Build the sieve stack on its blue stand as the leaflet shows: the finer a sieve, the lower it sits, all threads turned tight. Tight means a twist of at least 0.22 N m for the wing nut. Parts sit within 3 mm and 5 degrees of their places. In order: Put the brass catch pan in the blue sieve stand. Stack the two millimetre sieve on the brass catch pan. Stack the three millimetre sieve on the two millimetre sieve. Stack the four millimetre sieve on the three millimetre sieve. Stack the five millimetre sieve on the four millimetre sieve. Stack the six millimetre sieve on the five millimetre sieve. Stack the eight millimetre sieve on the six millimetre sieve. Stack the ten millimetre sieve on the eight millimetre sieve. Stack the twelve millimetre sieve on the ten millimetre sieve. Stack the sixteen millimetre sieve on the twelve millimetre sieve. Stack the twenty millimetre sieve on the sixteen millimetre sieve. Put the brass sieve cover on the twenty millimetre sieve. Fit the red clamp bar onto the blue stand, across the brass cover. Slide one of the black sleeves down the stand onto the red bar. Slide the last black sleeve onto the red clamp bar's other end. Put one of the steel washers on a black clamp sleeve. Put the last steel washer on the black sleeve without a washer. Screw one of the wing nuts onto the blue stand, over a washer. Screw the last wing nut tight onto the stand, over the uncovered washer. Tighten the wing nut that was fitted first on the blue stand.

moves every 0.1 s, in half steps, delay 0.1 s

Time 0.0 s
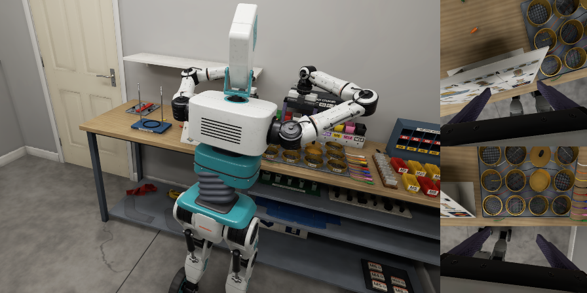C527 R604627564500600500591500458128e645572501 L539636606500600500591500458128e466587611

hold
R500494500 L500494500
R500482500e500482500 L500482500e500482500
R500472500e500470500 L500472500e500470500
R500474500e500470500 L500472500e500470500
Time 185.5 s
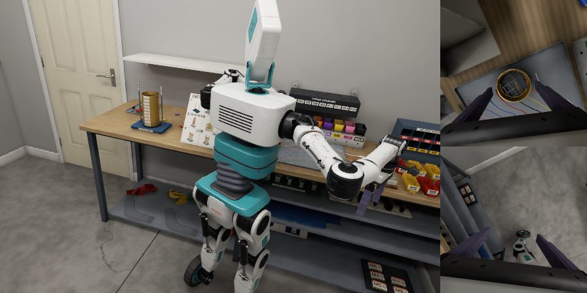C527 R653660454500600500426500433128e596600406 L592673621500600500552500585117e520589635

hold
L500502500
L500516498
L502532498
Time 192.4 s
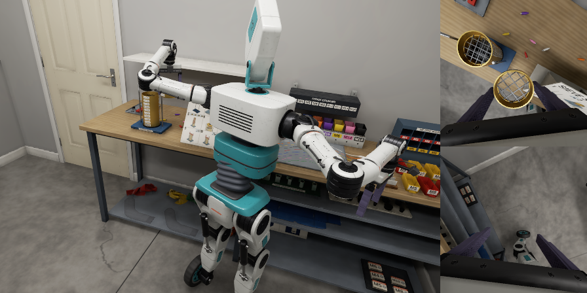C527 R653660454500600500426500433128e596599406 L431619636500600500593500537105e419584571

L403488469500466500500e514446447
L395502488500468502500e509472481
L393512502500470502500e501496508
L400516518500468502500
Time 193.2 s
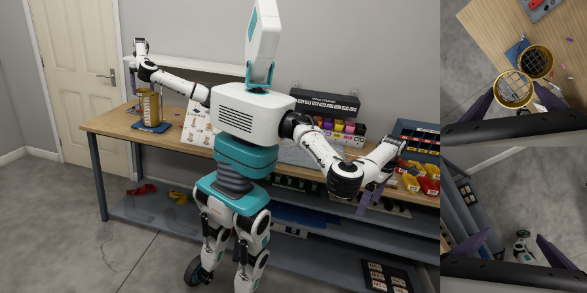C527 R653660454500600500426500433128e595599406 L396620634501600500569500572105e421573567

hold
hold
hold
L502502502
hold
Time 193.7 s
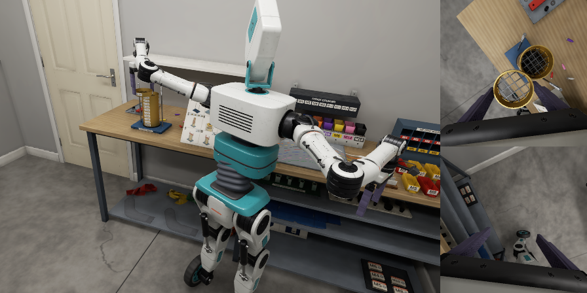C527 R653660454500600500426500433128e595599406 L396620635500600500570500572105e421573567

hold
hold
L496502538
L497504576
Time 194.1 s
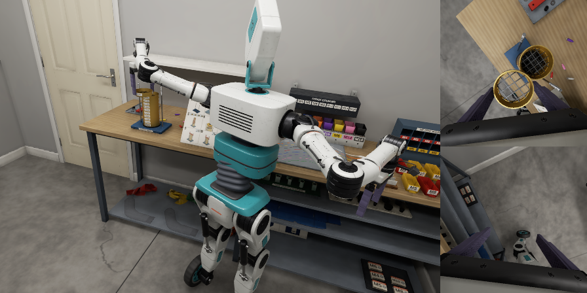C527 R653660454500600500426500433128e595599406 L396620635500600500570500572105e421573567

L507506590
L516504581
L517502561502500502500
L514506544
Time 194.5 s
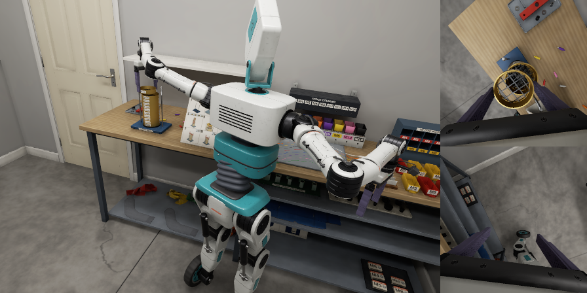C527 R653660454500600500426500433128e595599406 L398621655500600499570500572105e426573588

L508516529
L504524515
L501524504
L502520502
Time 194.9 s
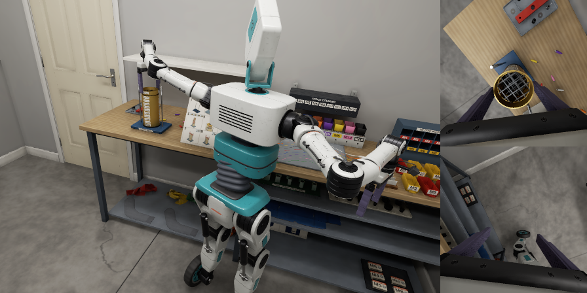C527 R653660454500600500426500433128e596599406 L399625659500600500570500572105e427575591

hold
hold
L500502500
hold
L500504500500500500512
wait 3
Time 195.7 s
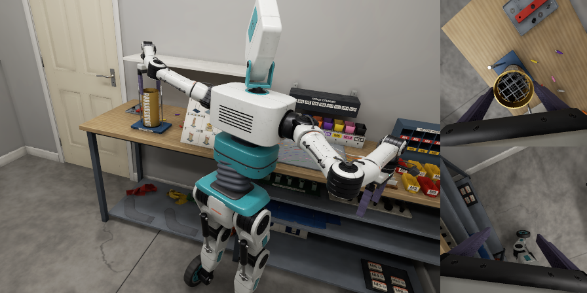C527 R653660454500600500426500433128e595599406 L399627659500600500570500572105e426575590

hold
hold
L500494500
L500478500
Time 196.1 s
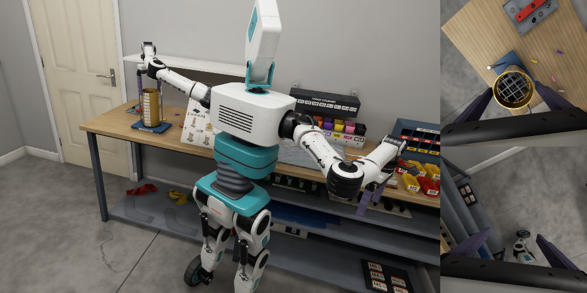C527 R653660454500600500426500433128e595599406 L399627659500600500570500572117e426576590

L497462493
L489466464
L480478432
L477490410e479484410
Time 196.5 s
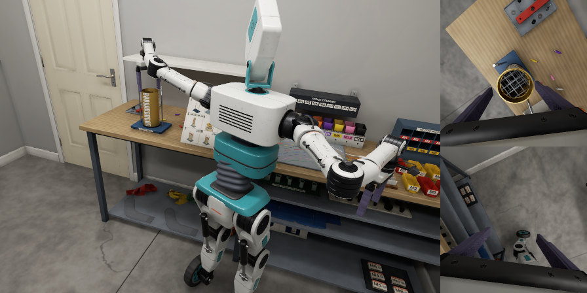C527 R654660454500600500426500433128e595599406 L398621656500600500570500572117e426573589

L484500401500502500460e481490398
L516516409500508500460e485498395
L550530423498516498460e490508402
L576538449498520498500e495514426
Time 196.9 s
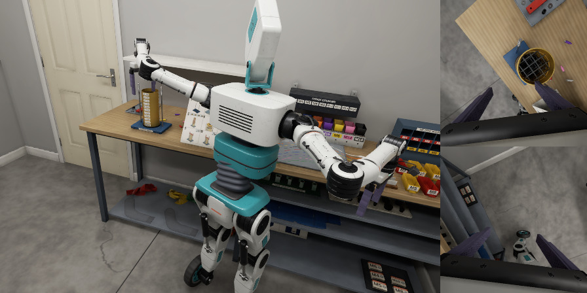C527 R653660454500600500426500433128e595600406 L397621636499600501572500570117e422571567

L595542476498524498460e497518455
L600544507498524500460
L599542529498520500463
L594540548498512498500
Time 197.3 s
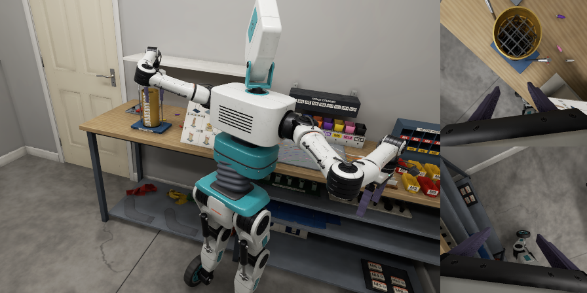C527 R653660454500600500426500433128e596600406 L415630630499600500582501557077e421574555

L588538562500506498500
L581534571500502498500
L576530576
L573528582e509522590
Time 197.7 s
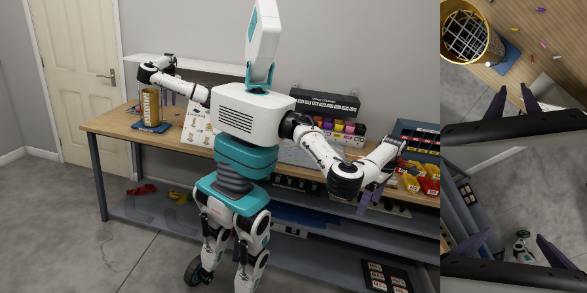C527 R653660454500600500426500433128e596600406 L435639642499600500585501552040e421575568

L575528580
L580524575
L585520565
L596512551502498500500
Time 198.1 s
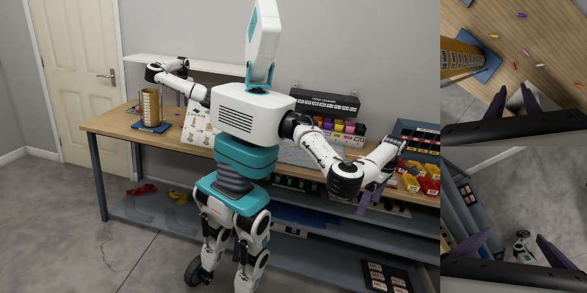C527 R653660454500600500426500433128e596600406 L454645661500600499585500552040e426582594

L604504536502496500500
L607496516502488500500
L609490498502482500500
L608482480500482498500
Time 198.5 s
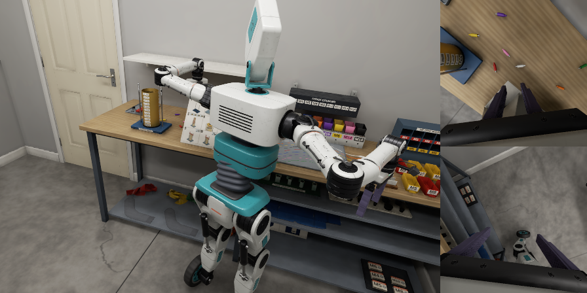C527 R653660454500600500426500433128e596600406 L473646667500600500583501556040e432588606

L604478469500482498500
L599472460500482500500
L596470456500484500500
L589468461500484498500e553528548
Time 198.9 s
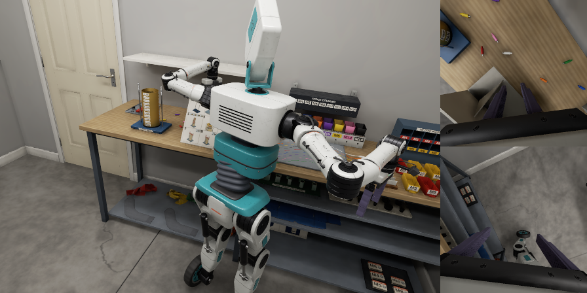C527 R653660454500600500426500433128e596600406 L496641661499600500574500567040e440596617

L582468466498486498500e554510544
Re500498498 L577466471498486500500e553484538
Re500500498 L575462475498486500500e552466534
L572456478500484500500e554460530
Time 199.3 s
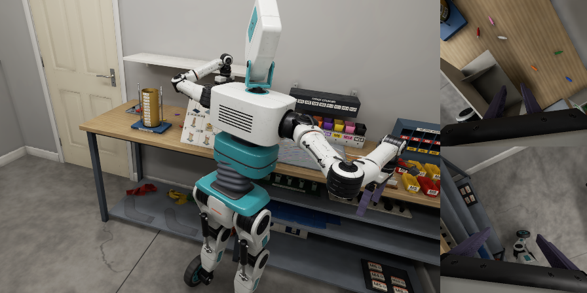C527 R653660454500600500426500433128e596599406 L515634653500600500567500575040e452599626

L576446481500478498500e562452529
L583436484500472498500e571438527
L582430492500470498500e574428519
L577426497500470498500e571428511
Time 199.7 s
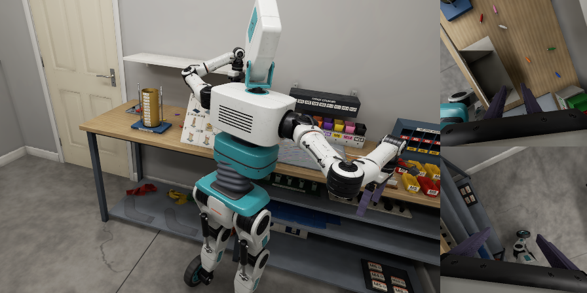C527 R653660454500600500426500433128e595599406 L532622649500600500554500584040e466588633

L561436501500474498500e560438503
L544450504500480500500e547454499
L523472506e523474497
hold
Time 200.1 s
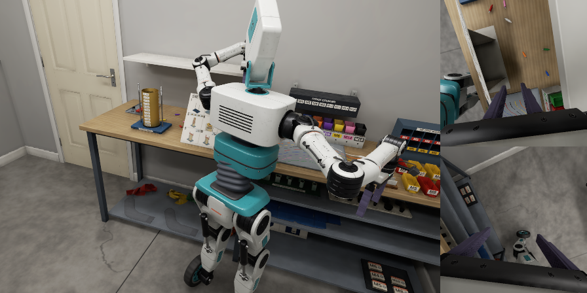C527 R653660454500600500426500433128e595599406 L545609649499600500536500593040e480574634

L500500500500500498500
hold
hold
B500500494
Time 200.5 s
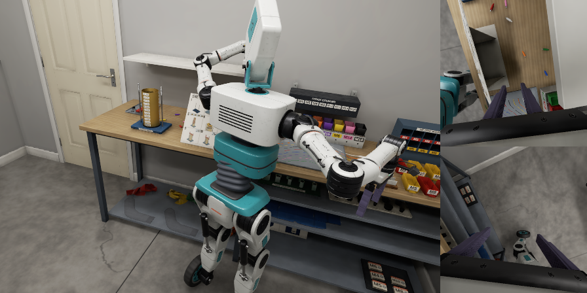C527 R653660454500600500426500433128e595599406 L546607649500600500535500594040e480573634

B500500482
B500500468
R500500498 L502500498 B500500456
B500500446
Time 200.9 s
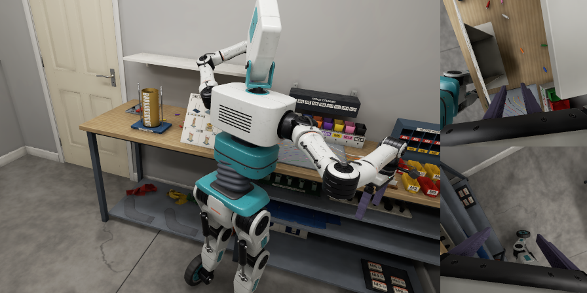C527 R650660448500600500423500437128e590599403 L553607648500600500540500592040e486573637

R498500498 L502500500 B500500437
B500500430
B500500426
B500500426
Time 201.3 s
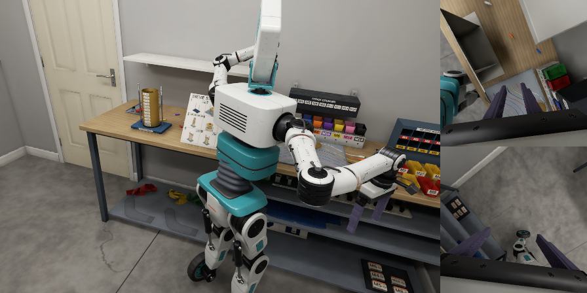C527 R636660427500600500412500452128e568599395 L578608642500600500556500583040e511573643

L500500500 B500500427
B500500431
B500500437
B500500446
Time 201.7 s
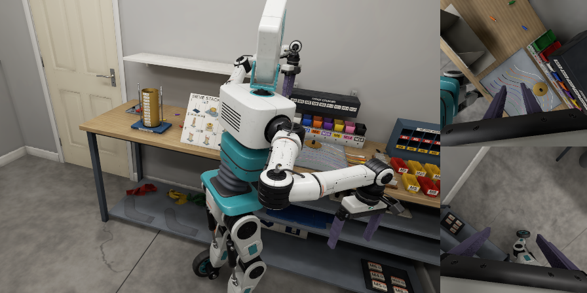C527 R614660406500600500404500473128e541599390 L605608629500600500573500568040e540573645

B500500457
B500500469
R501500502 L498500501 B500500482
hold
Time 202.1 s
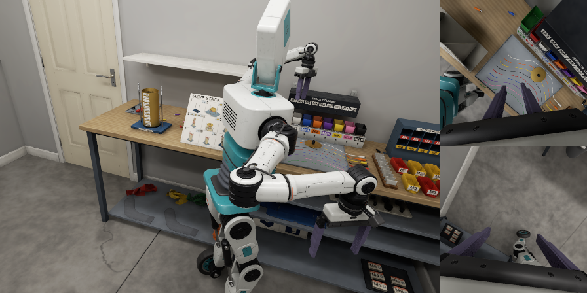C527 R599660396500600500401500486128e524599390 L620608618500600500582500558040e558573643

R503500501 L497500504
L499500503
hold
hold
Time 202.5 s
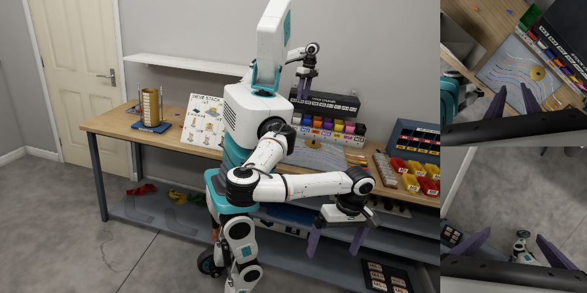C527 R598660396500600500401500487128e524599390 L621608617500600500582500557040e559573643

L511518504500498500500e500498500
L523538511500496500500e499494498
L537558515500492500500e503496496
L547574519500492500500e513506496
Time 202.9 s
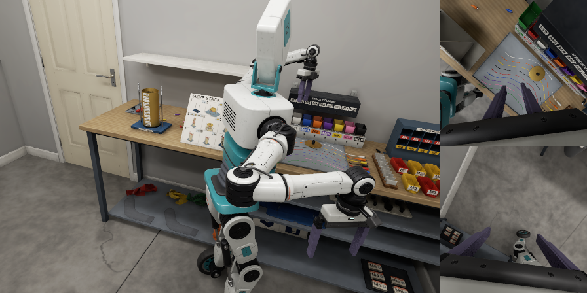C527 R598660396500600500401500487128e524599390 L624611618500600500581500558040e559573642

L554582523500492500500
L554586524499492498500
L556588523501494497500
L554588524502494499500
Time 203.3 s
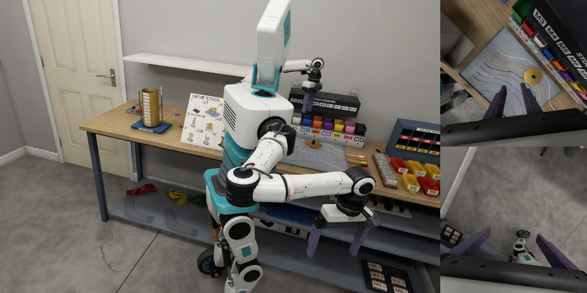C527 R598660396500600500401500487128e524599390 L636631624499600499577501564040e566578641

L554586523502492499500
L556586523501492497500
L555588522499494498500
L554588523499494498500
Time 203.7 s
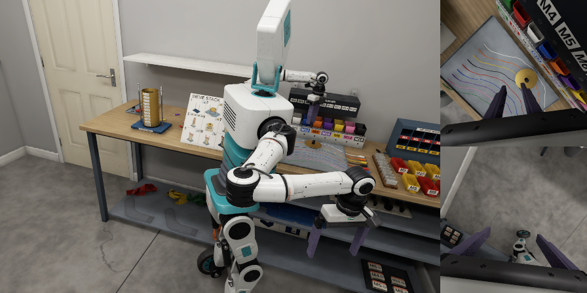C527 R598660396500600500401500487128e524599390 L647648628499600500574501567040e573584638

L553586521501494497500
L550582520502494499500
L539566516502494499500
L529548513501496497500
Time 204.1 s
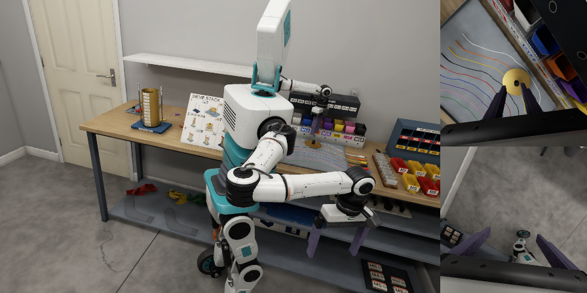C527 R598660396500600500401500487128e524599390 L658667633499600500571501570040e583593630

L516524505501498497500
hold
hold
hold
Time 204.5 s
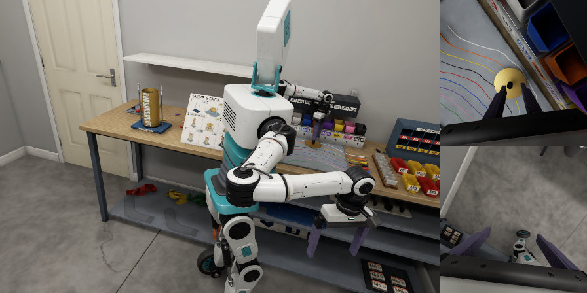C527 R598660396500600500401500487128e524599390 L661673634500600500569500572040e587597626

hold
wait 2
L500498500
hold
hold
